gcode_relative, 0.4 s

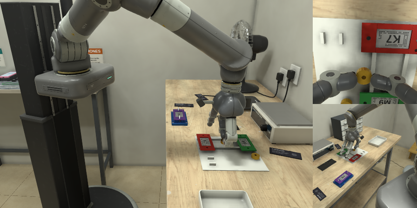R 673 -34 49, 0 0 -100, -31 95 0, 18, tips 0 -23 158, 30 115 165, 0 18 160, -30 115 165. Camera 705 -758 459, -33 87 -38, 94 35 -1

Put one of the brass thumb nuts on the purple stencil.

G91 G1 X-39.1 Y31.2 Z31.3 A0.0 B-0.2 C19.0 S3.2
M100 (index) 0.0 -1.4 1.0
M100 (middle) 0.0 -1.7 0.9
M100 (ring) 0.0 -1.4 1.0
